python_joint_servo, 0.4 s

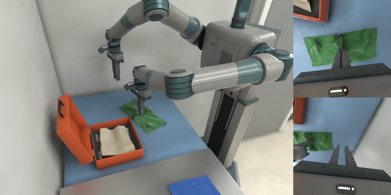R joints 121 -19 128 114 70 56 99, 527 -398 168, 0 0 -100, 5 -100 0, 22. L joints 88 -10 -108 88 -92 73 -72, 474 -189 25, 0 0 -100, 16 -99 0, 3. Torso joints 749. Base. Camera 907 600 749, -42 -71 -57, -86 50 2
right.servo_j([2.112, -0.329, 2.242, 1.984, 1.222, 0.971, 1.727])
right.gripper.move(0.022)
left.servo_j([1.529, -0.176, -1.879, 1.536, -1.609, 1.270, -1.256])
left.gripper.move(0.003)
torso.move(0.749)
base.move(0.000, 0.000, 0.000)

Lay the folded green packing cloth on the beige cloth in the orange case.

left.servo_j([1.555, -0.168, -1.858, 1.553, -1.587, 1.287, -1.255])
left.gripper.move(0.002)
